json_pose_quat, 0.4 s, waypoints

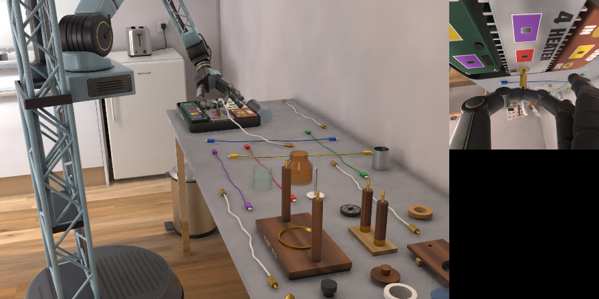R 567 107 95, -3 -71 -71, 96 -21 18, 0, tips 0 -12 159, 30 95 176, 0 6 161, -30 95 177. Base. Camera -250 -1659 599, 41 85 -33, 90 -44 -3
{"arm": {"position": [0.567, 0.107, 0.095], "rotation": [0.298, 0.741, 0.551, -0.240], "gripper": 0.000, "thumb": [0.000, -0.012, 0.159], "index": [0.030, 0.095, 0.176], "middle": [0.000, 0.006, 0.161], "ring": [-0.030, 0.095, 0.177]}, "base": [0.000, 0.000, 0.000]}

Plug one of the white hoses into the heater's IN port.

{"arm": {"position": [0.568, 0.106, 0.092], "thumb": [0.000, -0.004, 0.153], "index": [0.030, 0.094, 0.177], "middle": [0.000, -0.007, 0.153]}}
